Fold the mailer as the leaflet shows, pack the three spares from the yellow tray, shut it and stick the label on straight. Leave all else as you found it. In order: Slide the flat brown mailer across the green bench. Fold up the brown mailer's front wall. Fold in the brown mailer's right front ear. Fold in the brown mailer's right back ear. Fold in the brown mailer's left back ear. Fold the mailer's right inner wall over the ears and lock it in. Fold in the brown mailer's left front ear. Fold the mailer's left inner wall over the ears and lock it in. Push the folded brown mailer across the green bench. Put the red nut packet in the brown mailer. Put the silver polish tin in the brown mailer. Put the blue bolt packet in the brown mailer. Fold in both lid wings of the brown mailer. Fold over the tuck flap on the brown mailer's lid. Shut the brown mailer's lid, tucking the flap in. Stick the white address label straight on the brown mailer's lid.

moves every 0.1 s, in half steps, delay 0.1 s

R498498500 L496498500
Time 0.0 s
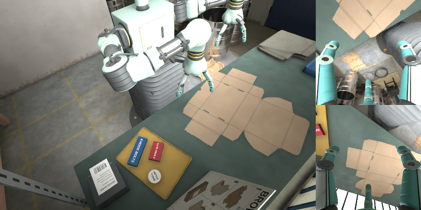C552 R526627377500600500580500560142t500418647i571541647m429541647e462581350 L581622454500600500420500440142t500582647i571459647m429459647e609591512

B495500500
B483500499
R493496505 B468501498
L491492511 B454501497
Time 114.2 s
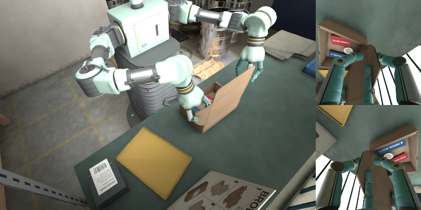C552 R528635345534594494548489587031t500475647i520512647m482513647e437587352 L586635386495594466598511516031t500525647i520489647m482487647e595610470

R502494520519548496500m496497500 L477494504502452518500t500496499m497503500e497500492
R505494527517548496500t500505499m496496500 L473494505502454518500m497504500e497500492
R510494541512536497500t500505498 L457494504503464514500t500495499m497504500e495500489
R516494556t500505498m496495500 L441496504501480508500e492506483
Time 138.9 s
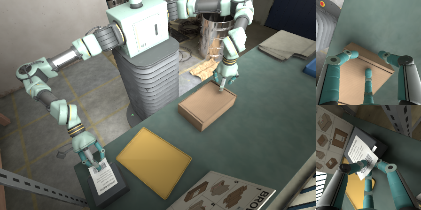C552 R425658304540567438463574556008t500487647i510506647m490506648e351606388 L569655402504600507599495512055t500535646i531482646m470482646e591586463

Rt500508496i493496495m508496495 Lm489489503
Rt500511494i492495494m512494493
Rt500508496i494496496m507496496
Rt500506498i496498498m504497498
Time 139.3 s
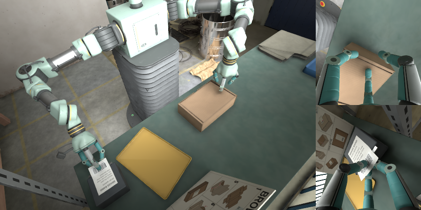C552 R425657303541567438463574556002t500489646i507504645m494504645e351606388 L569655402504600507599495512055t500535646i531482646m470482646e591586463

Rt500506498m504497498 Lm488489503
R500498504 L498512504
R497486506 L498496502502502502500
R495474510 L496480498498506504500t500496500i497502500m498496502
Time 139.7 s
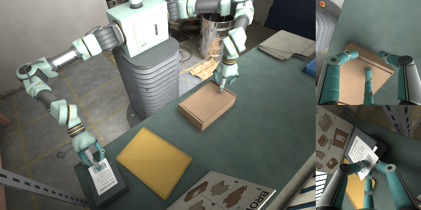C552 R425657303541567438463574556002t500489647i507504645m493504645e351606388 L569655402504600508599495512055t500535646i531482646m469482647e591586463

R492458515502498500500 L493472489489514509500t500488500i490506500m509505501
R488444521506496503500t500506497i495497498m505497497 L490472483481522512500i490506500m512509499
R489432525509494507500t500506497i495497497m506497497 L490476479472526515500t500488500i490506500m514510498
R501426528511492509500t500506497i494496497m507496496 L490484477470526517500t500497499i496502499m507505497
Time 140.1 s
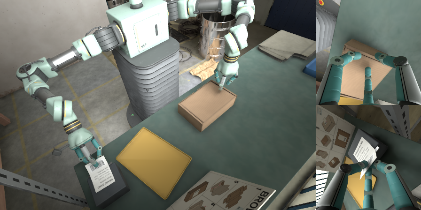C552 R423650306541569440461572557000t500491646i506504645m494504645e349607391 L568651399498600499600502502034t500524646i522487647m477486648e593586466

R536426536513492509500t500507496i493496495m508495495 L493490475470526519500t500488495i485509493m517510492
R576428542511492509500t500508496i492495495m509495495 L493492475470528519500t500499500i498501500m503502500
R608432548509492507500 L493490475468528519500t500490497i488507495m512507495
R622438549507494507500 L493490475468528519500t500503503i503498503m496498503
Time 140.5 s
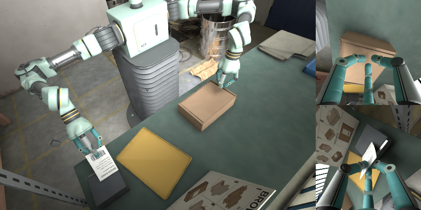C552 R432639312539575447455566560000t500491646i506504645m494504645e353602385 L566650394487598483598511485016t500517645i514492644m486492644e596591471

R625444551508494505500 L493490475468526519500t500496499i494503498m506504498
R627452556508496505500 L491492475470526519500t500489495i486508492m514508492
R629460558506496503500e586436429 L493492475470526519500t500503501i504498502m496498502
R630470562e594436431 L493492475470526517500e507534513
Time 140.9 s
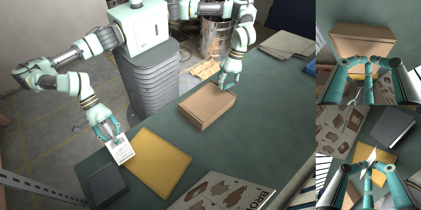C552 R453631320539578451452563561000t500491646i506504645m494504645e365594373 L564649389473591470593517468000t500510643i507497641m493497641e598597475

R630478564502498502500 L496494483477520512500t500509504
R628486568
R627492570
R627496572
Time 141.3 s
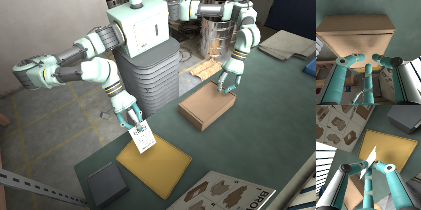C552 R474628331538579452451561562000t500491646i506504645m494504645e382584363 L563648387465587464589518458021t500519646i516491646m484491646e599600477

R629498574e638456452
R627500574e645458461
R627498572e648462469
R627500572e653470478
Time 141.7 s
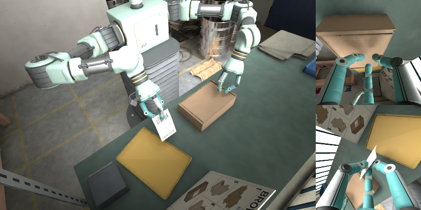C552 R495629342538579452451561562000t500491646i506504645m494504645e404577356 L563648387465586464589518458021t500519647i516491646m484491646e599600477

R627498572e656472488 L498496502
R627500572e657478498
R627498572e656482508
R627500572e653488518
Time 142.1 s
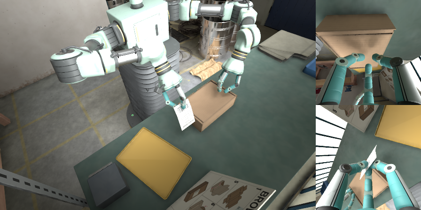C552 R517629353538579452451561562000t500491646i506504645m494504645e430572355 L563648387465586464589518458021t500519647i516491646m484491646e599600477

R627500574e650492528
R625502574e643498535
R621510577e640506543
R611516576e630514546
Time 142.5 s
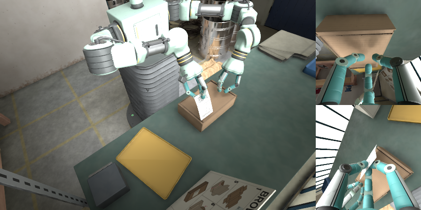C552 R538630365538579452450561562000t500491646i506504645m494504645e454570361 L563648387465586464589518458021t500519647i516491646m484491646e599600477

R576514558e591512536
R539506532
R511500511
hold
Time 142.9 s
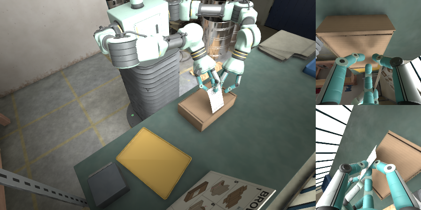C552 R548632372538579452451561561000t500491646i506504645m494504645e466571366 L564648387465586464589518458021t500519647i516491646m484491646e599600477

hold
hold
hold
hold
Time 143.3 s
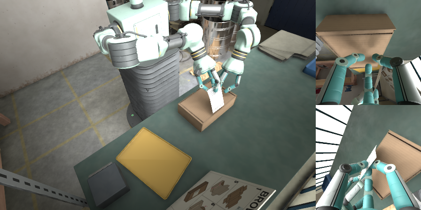C552 R548632372538579452451562561000t500491646i506504645m494504645e466571366 L563648387465586464589518458021t500519647i516491646m484491646e599600477

R494498499 L496498500
R492498499 L494496499
hold
hold
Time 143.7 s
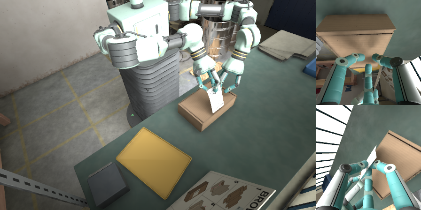C552 R547632372538579452451562561000t500491646i506504645m494504645e465571366 L563648387465586464589518458021t500519647i516491646m484491646e599600477

hold
hold
R489506505504498496500
R483514510509496493500
R476524516509496493500
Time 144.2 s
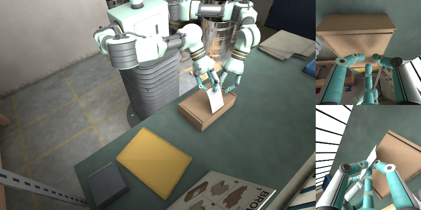C552 R547633373540579454451561562000t500491646i506504645m494504645e464573364 L563648387465586464589518458021t500519647i516491646m484491646e599600477

R476528520507496495500
R473530527506498499500
R470532533506500503500 L498498502
R470536535506500505500
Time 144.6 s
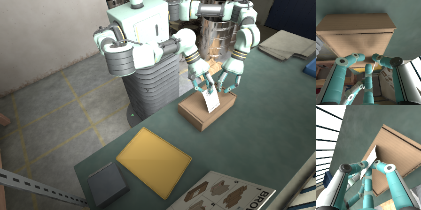C552 R543638377542580457451559564000t500491646i506504645m495505645e462576362 L563648387465586464589518458021t500519647i516491646m484491646e599600477

R472542535506500505500
R475546532506500505500
R477548526506500505500
R482548520506500505500
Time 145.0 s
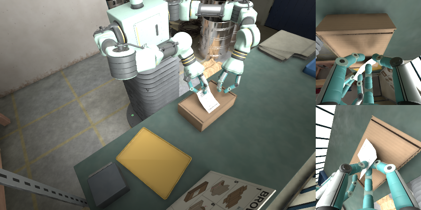C552 R539646382540583460450556566000t500492646i506504645m495504645e463580362 L563648387465586464589518458021t500519647i516491646m484491646e599600477

R484546516506500505500
R489532511
hold
hold
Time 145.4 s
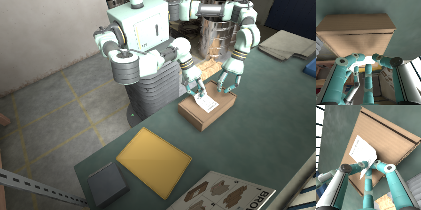C552 R537652384538584462448554567000t500492646i506504645m495504645e464584361 L563648387465586464589518458021t500519647i516491646m484491646e599600477

R498498502
hold
hold
L470500479
L442502456
